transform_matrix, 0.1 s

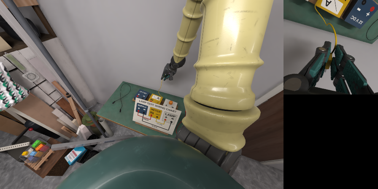R 546 -554 312, 45 -13 -89, 71 65 26, 12. Base. Head -34 49. Camera 118 -40 815, 55 -37 -75, -55 -83 0
matrix: -0.542 0.712 0.445 0.546 0.748 0.651 -0.129 -0.554 -0.382 0.263 -0.886 0.312; gripper: 0.012
base: 0.000 0.000 0.000
head: -0.586 0.850

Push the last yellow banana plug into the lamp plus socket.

matrix: -0.369 0.703 0.608 0.518 0.892 0.452 0.018 -0.571 -0.262 0.549 -0.794 0.306; gripper: 0.000
base: 0.000 0.000 0.001
head: -0.584 0.850
